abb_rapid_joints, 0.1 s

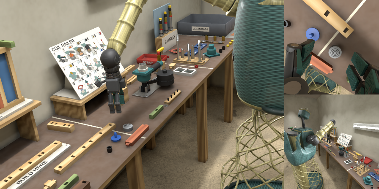R joints 121 -1 41 94 131 47 59, 718 121 139, -1 0 -100, 6 -100 0, 79. Torso joints 655. Base. Camera 275 1486 845, 21 -88 -42, -98 -19 -9
MoveAbsJ [120.6,-0.5,40.7,93.7,130.6,46.9,59.2], vmax, fine, tool0;
g_MoveTo 78.5;
Set_torso [654.6];
Set_base [0.0,0.0,0.0];

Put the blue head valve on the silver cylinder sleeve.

MoveAbsJ [117.9,-4.8,41.4,89.0,131.2,47.0,62.4], vmax, fine, tool0;
